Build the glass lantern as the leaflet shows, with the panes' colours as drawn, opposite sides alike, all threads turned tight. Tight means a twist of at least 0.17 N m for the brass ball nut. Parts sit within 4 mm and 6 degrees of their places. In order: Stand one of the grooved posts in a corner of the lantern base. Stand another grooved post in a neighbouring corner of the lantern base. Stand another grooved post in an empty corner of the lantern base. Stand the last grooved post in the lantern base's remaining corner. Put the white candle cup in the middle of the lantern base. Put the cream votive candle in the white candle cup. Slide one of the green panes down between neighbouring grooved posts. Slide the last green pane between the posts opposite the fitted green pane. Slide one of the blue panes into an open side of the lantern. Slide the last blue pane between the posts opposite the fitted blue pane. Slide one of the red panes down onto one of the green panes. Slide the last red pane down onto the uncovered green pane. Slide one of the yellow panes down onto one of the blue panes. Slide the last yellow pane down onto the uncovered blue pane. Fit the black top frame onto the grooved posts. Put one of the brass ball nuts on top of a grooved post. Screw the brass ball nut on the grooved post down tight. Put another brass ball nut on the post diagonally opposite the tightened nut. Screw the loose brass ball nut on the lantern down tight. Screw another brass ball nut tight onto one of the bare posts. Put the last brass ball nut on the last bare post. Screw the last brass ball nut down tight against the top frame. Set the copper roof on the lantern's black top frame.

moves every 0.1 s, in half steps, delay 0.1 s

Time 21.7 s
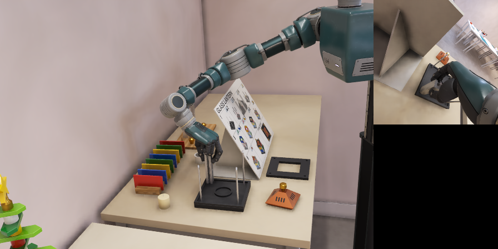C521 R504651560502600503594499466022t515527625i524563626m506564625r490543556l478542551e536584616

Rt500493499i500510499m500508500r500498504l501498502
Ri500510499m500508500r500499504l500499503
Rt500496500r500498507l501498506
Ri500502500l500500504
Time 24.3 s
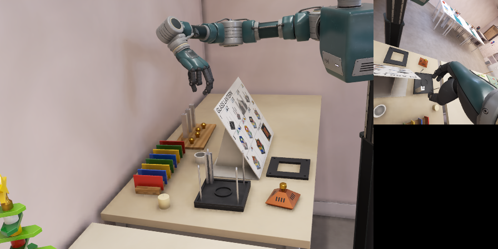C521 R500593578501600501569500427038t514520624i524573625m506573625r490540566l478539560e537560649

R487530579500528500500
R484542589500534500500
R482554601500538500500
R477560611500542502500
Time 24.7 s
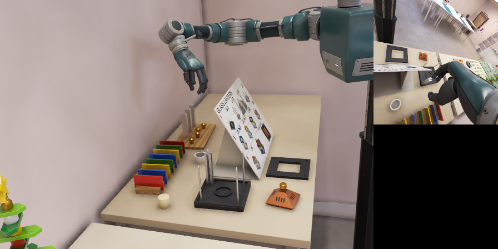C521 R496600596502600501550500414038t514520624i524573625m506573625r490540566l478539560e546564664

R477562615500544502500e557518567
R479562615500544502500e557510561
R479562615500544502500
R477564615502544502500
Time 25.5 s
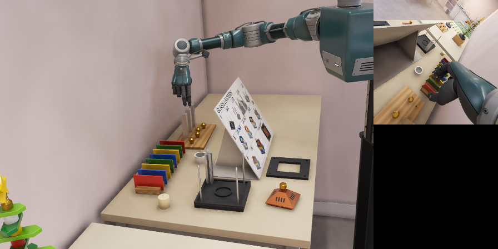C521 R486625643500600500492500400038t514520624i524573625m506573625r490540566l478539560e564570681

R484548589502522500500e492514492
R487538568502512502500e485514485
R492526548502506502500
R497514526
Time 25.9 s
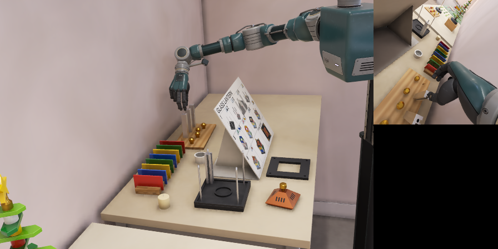C521 R482637665500600500475500403038t514520625i524573625m506573625r490540566l478539560e564573680

R502504510
R502498500
hold
hold
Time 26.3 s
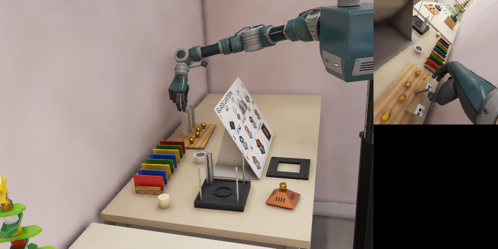C521 R482639667500600501474501403038t514520625i524573625m506573625r490540566l478539560e563573680

hold
R504514496
R504532496
R502544496498500500500
R502548496
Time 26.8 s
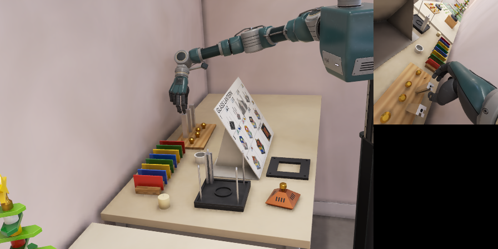C521 R482643667500600500474500403038t514520624i524573625m506573625r490540566l478539560e562576678

R504540496
R504528496
R504512496
hold
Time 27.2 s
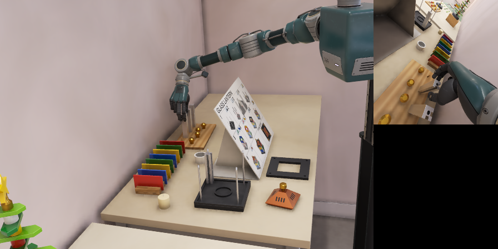C521 R482651667500600499474500403038t514520624i524573625m506573625r490540566l478539560e560579675

hold
hold
R502498498
Rt501506500i500495500m500495500
hold
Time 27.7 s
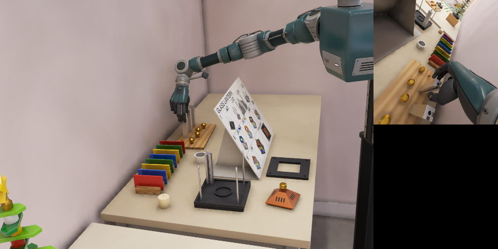C521 R482651667500600500474500403036t515521625i524572625m506572625r490540566l478539560e560579675

Rt500505500i500495500m500495500
Rt500505500i500495500m500495500
Rt500504500i500495500m500495500
Rt500505500i500495500m500495500
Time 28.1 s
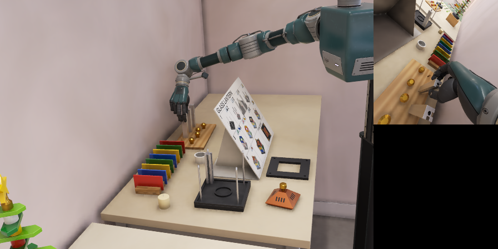C521 R482651667500600500474500403022t515528625i524565625m506565625r490540566l478539560e560579675

Rt500504500i500495500m500495500
Rt500501500i500499500m501500500
Rt500505498i499498499m500499499l501500499
Rt501510497i499496498m500497498r500500497l501500497
Rt501512496i499495498m500495497
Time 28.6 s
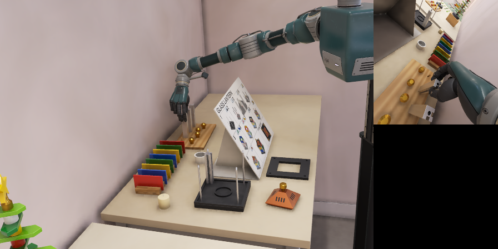C521 R481651667500600500474500403018t515530624i524563625m506563625r490540565l479539559e560579675

Rt501511497m500495498r500500497l501500497
Ri499494498r500500497l501501497
hold
Rm499495498r500500497l500500498
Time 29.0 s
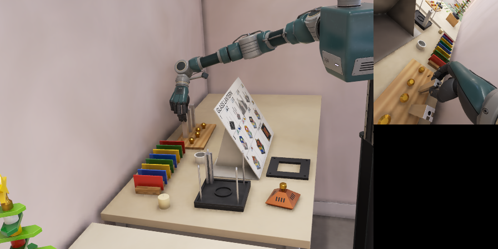C521 R482652667500600500474500403017t515531624i524563625m507563625r490540561l479540555e560579675

Ri499494499r500501497l500500498
hold
hold
Rr500501498l500501499
hold
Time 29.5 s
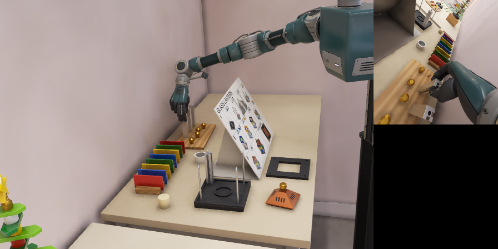C521 R482651667500600500474500403017t515531624i523563626m506563625r490541558l479540552e560579675

R504496496
Rr500501499l500501499
hold
hold
R504480498
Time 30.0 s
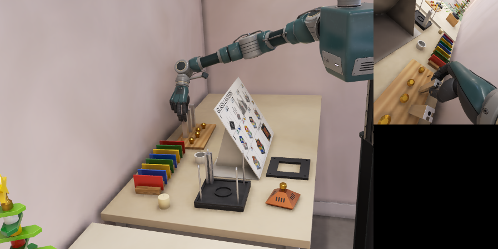C521 R482651667500600500474500403017t515531624i523563626m506563625r490542556l478541551e560579675

R504460498
R504442496
R506434490e511466520
R507434470500504500500e517470523
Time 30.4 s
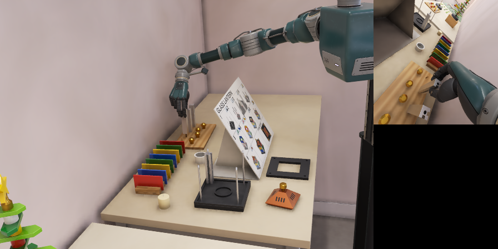C521 R482643667500600500474500403017t515531624i523563626m506563625r490542556l478541551e563574679

R508440448500510500500e521478523
R511446420500518500500e527480525
R512448400500526500500e531476525
R515452385500536500500
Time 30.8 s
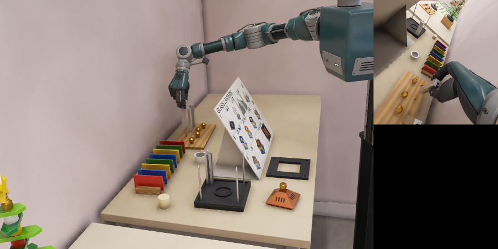C521 R483631654500600500465500406017t515531624i523563626m506563625r490542556l478541551e569569685

R515456375498544500500
R516460371498546500500
R516462371498548500500
R516464371498548500500
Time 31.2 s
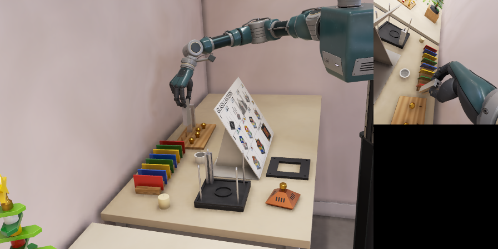C521 R485622628500600501438501422017t515531624i523563626m506563625r490542556l478541551e570566686

R516464373498548500500
R516464373498548500500e444496458
R516464373500548500500e430500441
R516464373500546500500e423502427
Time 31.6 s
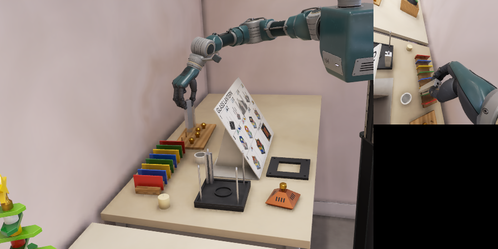C521 R488616605500600500417500444017t515531624i523563626m506563625r490542556l478541551e562565681

R514464372500548500500e418504408
R514464372500548500500e417500390
R516464371500548500500e421490378
R516464373500548500500
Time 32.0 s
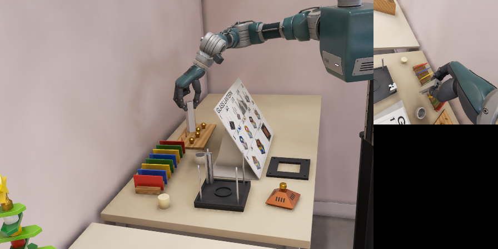C521 R491608574500600500402500480017t515531624i523563626m506563625r490542556l478541551e540565654

R513466374500546500500t500510498m500495499r499501499
R515476381500542500500
R515484389500536500500
R512498404500528500500e487492379
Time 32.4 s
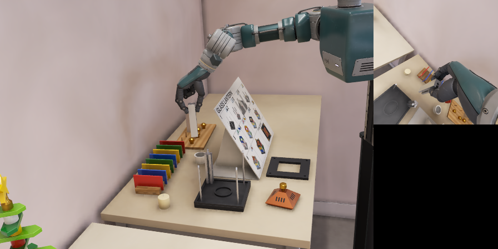C521 R493602548500600500401500512017t515530625i523563626m506563625r490543556l478542551e531563624

R509510420500522500500
R509526438500514500500
R508540452500508500500
R505542472500506502500
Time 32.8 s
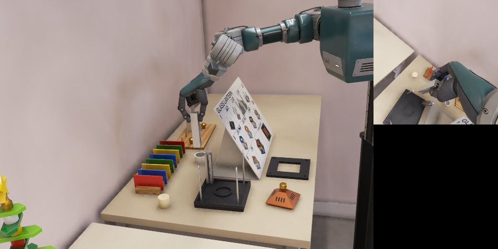C521 R495605532500600501404500526017t515530625i523562626m506563625r490543556l478542551e531565607

R503536488
R502520498
R502506500
hold
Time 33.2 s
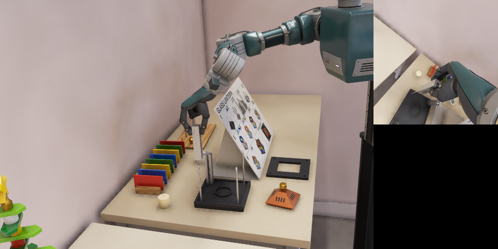C521 R495612530500600501404500528017t515530625i523562626m506563625r490543556l478542551e532568605

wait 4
R502500500
hold
R502500500
hold
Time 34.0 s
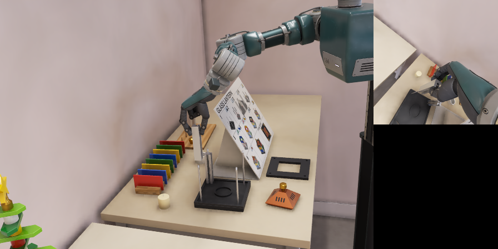C521 R495612530500600500404499528017t515530625i523562626m506563625r490543556l478542551e532568605

hold
R502508502
R500516504
R500518504502500500500
R500516504
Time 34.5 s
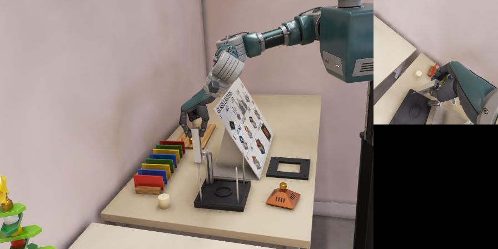C521 R494615531500600501404499528017t515530625i523562626m506563625r490543556l478542551e532569606

hold
R502502500
hold
hold
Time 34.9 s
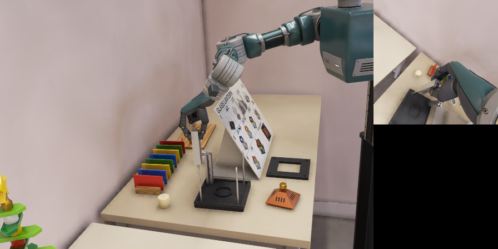C521 R494616531500600501404499528017t515530625i523562626m506563625r490543556l478542551e532570606

hold
R502504498
R500510498
R502514498
R502510498e500500498
R502506498e500498500
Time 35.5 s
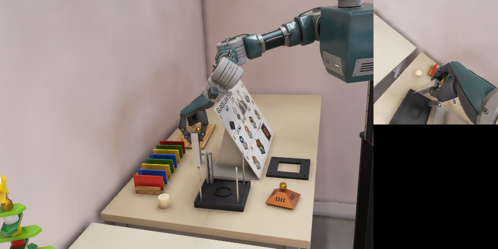C521 R494618531500600501404499528017t515530625i523562626m506563625r490543556l478542551e532571606

Re500498498
hold
hold
R502516500
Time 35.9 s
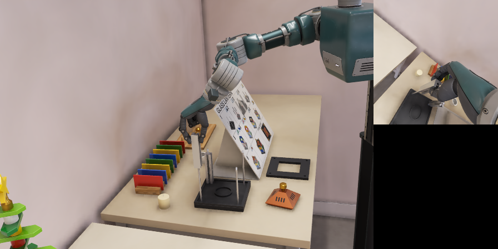C521 R494619531500600501404499528017t515530625i523562626m506563625r490543556l478542551e532570606

R502536500
R504560498
R504576498500500502500
R504586498e512540493
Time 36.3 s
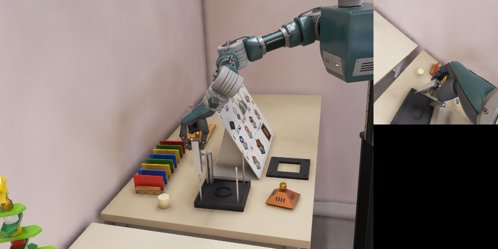C521 R494629531500600501404499528017t515530625i523562626m506563625r490543556l478542551e534577605

R502586498e512536491
R502568498
R502548500
R502524500t502511497
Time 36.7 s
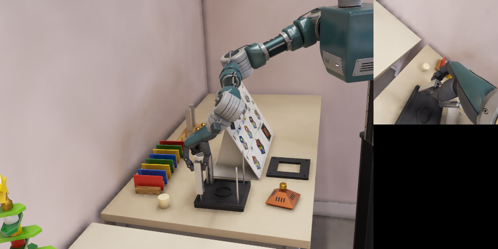C521 R494644531499600502404499528017t514530625i523562626m506563625r490543556l478542551e536582604

hold
hold
hold
R504500500502502498500
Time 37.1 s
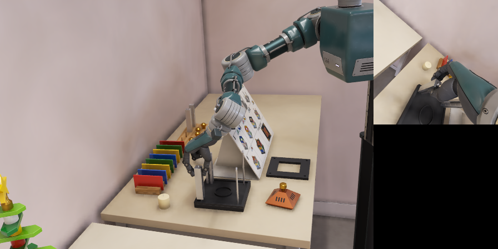C521 R494647531499600501404499528017t515530625i523562626m506562625r490543556l478542551e537584604

R506506500502500494500
R506512498502500494500
R502514500
R500508498498500506500
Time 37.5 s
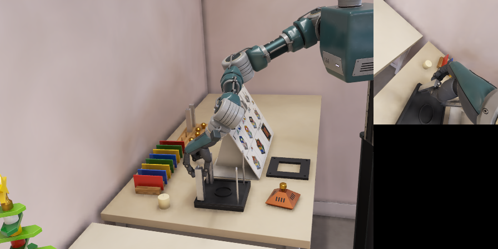C521 R494649531502600503404501529017t515531625i523563626m506563625r490543556l478542551e537585603

R500504496496500510500
R500502498
R502504498500500500500
hold
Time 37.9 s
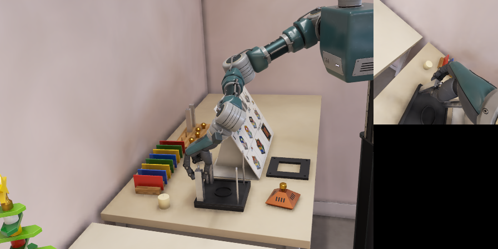C521 R494650531498600501404498529017t515530625i523562626m506562625r490543556l478542551e537586603

hold
Rt501508498i500496499m500496499
Rt500503499i500499499m500499499
Rt500499500i500501500m500501500
Rt500499500i500501500m500501500
Rt500498500i500502500m500502500
R502500500t500498500i500503500m500503500
Rt501495500i500506500m500505500r500499501l500499501
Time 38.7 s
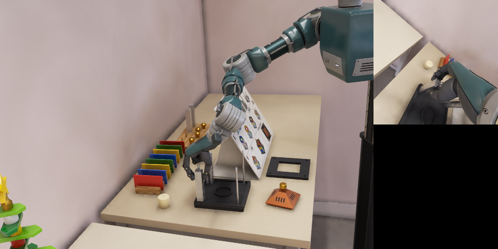C521 R494651530499600501404498528022t514528625i524565625m506565625r490543556l478542551e538586603

Rt501492500i500508500m500508500r500499502
Rr500498506l501498505
Rr500499504l501499504
Rt500499500l501498503
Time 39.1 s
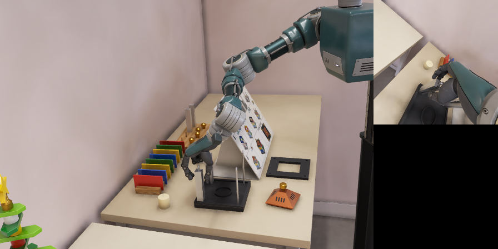C521 R494651531499600501404498528037t515521625i524573625m506573625r490541560l478540554e537586603

Rr501498503l501499503
Rr501498503
Rr500499503
Rl500500501
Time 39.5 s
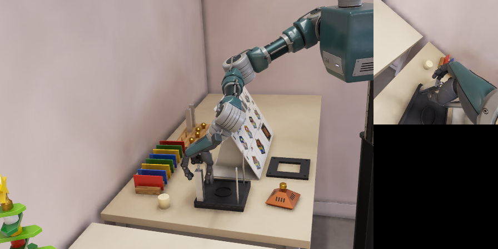C521 R494651531499600501404498528038t515520625i524573625m506573625r491539563l479538558e537586603

Rr500501501l500500501
Rr500501501
R502496498r500501501l500501501
R502482500
R504464500r500500501
R504444500e488470505
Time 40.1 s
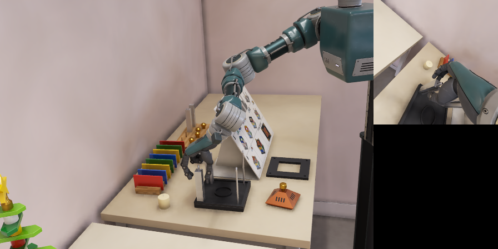C521 R494648531498600501404498528038t515520625i524573625m506573625r490540566l479539560e537585604

R502434500e486462505
R498436506
R495446516
R488460540
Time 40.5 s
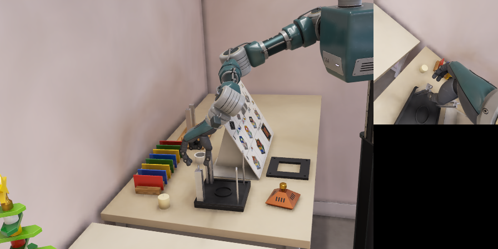C521 R494635532498600501404498529038t515520625i524573625m506573625r490540566l479539560e534578607

R477470565
R466482591e494484582
R459490606e500484594
R457498616e508488600
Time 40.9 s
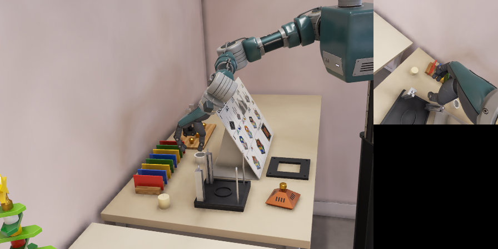C521 R487630547499600501404498529038t515520625i524573625m506573625r490540566l479539560e533575623

R457504618500498500500e516492599
R461506612e520494591
R467506607e524496583
R473506605e529496579
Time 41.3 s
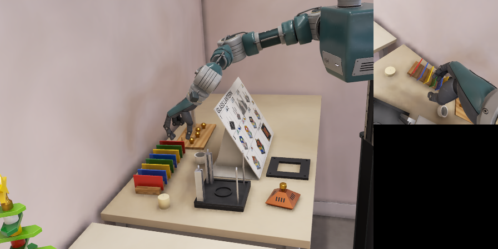C521 R478631572499600501404499528038t515520625i524573625m506573625r490540566l479539560e537573643

R479508609e535494582
R487508614500498500500e540490584
R493508618
R499506620
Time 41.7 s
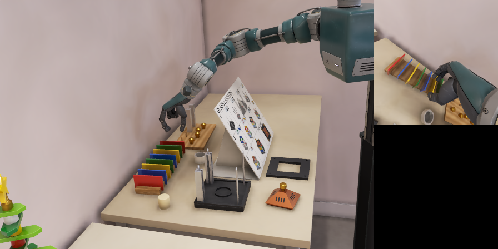C521 R474633596499600501404499527038t515520625i524573625m506573625r490540566l479539560e546571661

R503508624
R509508626e561486575
R513508627e563482569
R515506625500498500500e565482563
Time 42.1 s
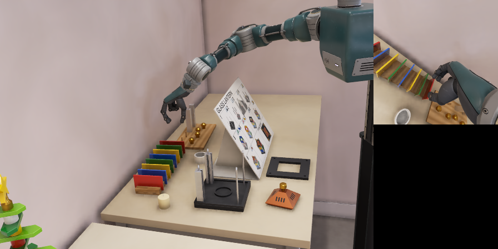C521 R475635623499600501404499527038t515520625i524573625m506573625r490540566l479539560e559569677

R519508625e566482557
R523508625
R525508625498500500500
R527508621
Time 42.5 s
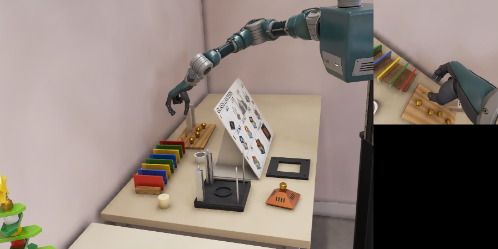C521 R478636647499600501403499526038t515520625i524573625m506573625r490540566l479539560e569566686

R527508617
R524504601
R522504585
R517502561
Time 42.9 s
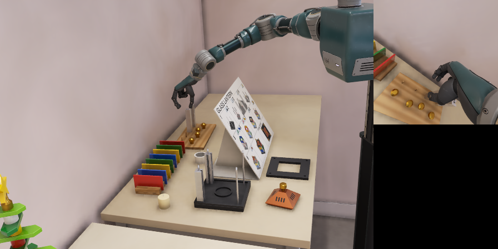C521 R483638675500600499403500526038t515520625i524573625m506573625r490540566l479539560e584563694

R512502539
R507500518
hold
hold
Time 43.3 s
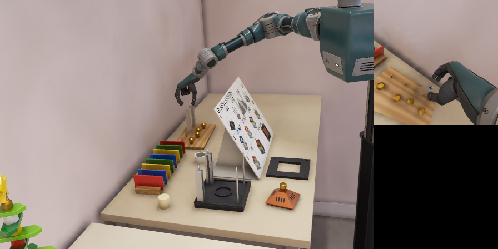C521 R485639682500600499403500526038t515520625i524573625m506573625r490540566l479539560e586562695

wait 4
R504498496
hold
hold
hold
R502516498502496500500
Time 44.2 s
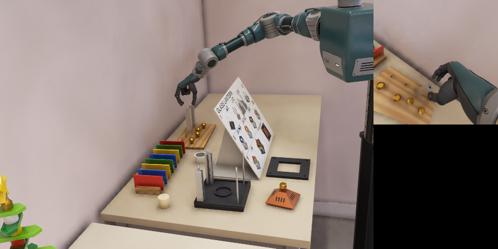C521 R486639682500600500403500526038t515520625i524573625m506573625r490540566l479539560e586562695

R502532500502494500500
R502546500
R502548500500498500500
R502542498e482510491
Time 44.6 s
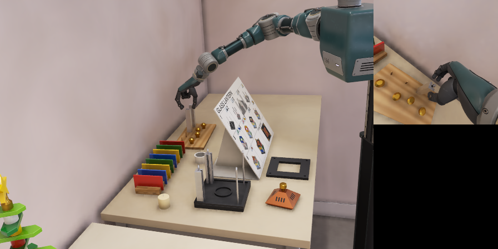C521 R486647683500600500403500523038t515520625i524573625m506573625r490540566l479539560e584565693

R504528498
R502512496
hold
hold
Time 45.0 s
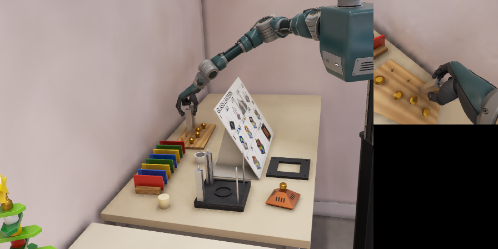C521 R486652683500600500403500523038t515520625i524573625m506573625r490540566l479539560e582565693

hold
Rt500506500i500495500m500495500
hold
Rt500505500i500495500m500495500
Rt500505500i500495500m500495500
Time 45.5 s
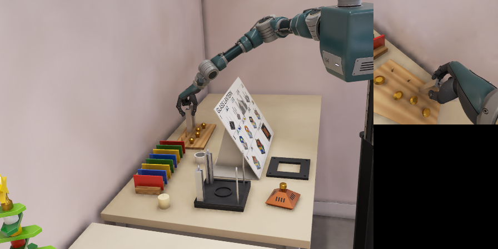C521 R486652683500600500403500523028t515526625i524568625m506568625r490540566l479539560e582565693

Rt500505500i500495500m500495500
Rt500505500i500495500m500495500
Rt500505500i500494500m500495500
Rt500502499i500499499m500499499
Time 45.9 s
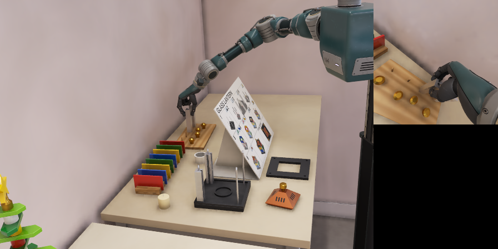C521 R486652683500600500403500523020t515529625i524564626m506563626r490540566l479539560e582565693

R504500498t500507498i499497499m500498499r500500499l500500499
Rt501512496i499496498m500496498r500500497l501500497
Rt501513497i499494499m500495498
Rt501511497i499494498r500500497l501500497
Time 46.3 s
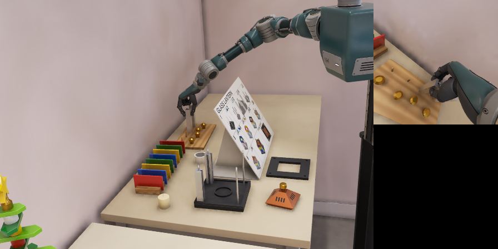C521 R486652683500600500403500523018t515531624i524564625m506563625r490540564l479539557e582565693

Rt501511497i499493498m500494498r500500497
Rr500500497l500500498
Rr500500497l500500498
hold
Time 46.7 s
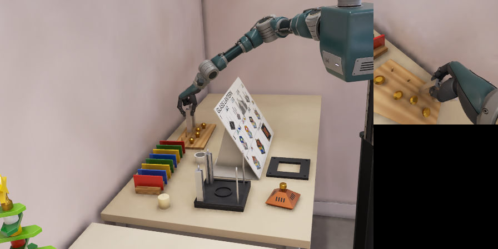C521 R486652683500600500403500523018t515531624i524563625m506563625r491540560l479539554e582565693

Rr500501497l500501498
R502488498
R502470498
R502450496r499501499l500501499
R502434492
